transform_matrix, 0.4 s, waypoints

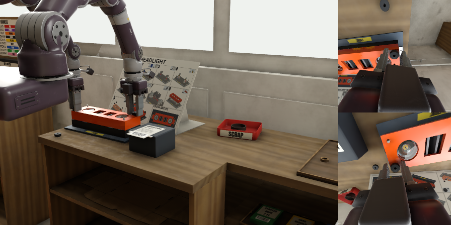R 519 -187 92, 0 -1 -100, 20 98 -1, 35. L 498 76 92, 1 0 -100, 46 89 0, 35. Base. Camera -675 -856 470, 88 39 -27, 40 -92 -1
right matrix: -0.979 0.204 0.005 0.519 0.204 0.979 -0.011 -0.187 -0.007 -0.010 -1.000 0.092; gripper: 0.035
left matrix: -0.888 0.460 0.012 0.498 0.460 0.888 -0.005 0.076 -0.013 0.001 -1.000 0.092; gripper: 0.035
base: 0.000 0.000 0.000

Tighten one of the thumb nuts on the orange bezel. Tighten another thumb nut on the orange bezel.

right matrix: -0.977 0.213 0.004 0.519 0.213 0.977 -0.011 -0.187 -0.007 -0.010 -1.000 0.092; gripper: 0.000
left matrix: -0.883 0.468 0.011 0.498 0.468 0.884 -0.005 0.076 -0.012 0.001 -1.000 0.093; gripper: 0.000
